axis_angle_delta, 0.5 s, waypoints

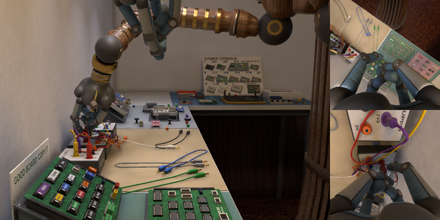R 764 -62 100, 31 -28 -91, 67 -61 42, 0, tips 0 20 148, 20 0 179, 0 -24 107, -20 0 178. L 542 365 366, -23 -29 -93, -95 25 15, 0, tips 0 -20 150, 20 0 179, 0 24 108, -20 0 179. Base. Camera 581 1174 383, -6 -98 -18, -100 6 0

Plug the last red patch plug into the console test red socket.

right position: -0.1 0.1 -0.7; rotation: -0.62 -0.75 0.23 8.3; thumb: 0.0 0.6 -0.5; index: 0.0 0.0 0.0; middle: 0.0 -0.2 0.6; ring: 0.0 0.0 0.0
left position: 0.0 0.0 0.0; thumb: 0.0 -0.6 -0.9; index: 0.1 0.0 0.0; middle: 0.0 0.2 0.5; ring: 0.0 0.0 -0.1
base: 0.0 0.0 0.0
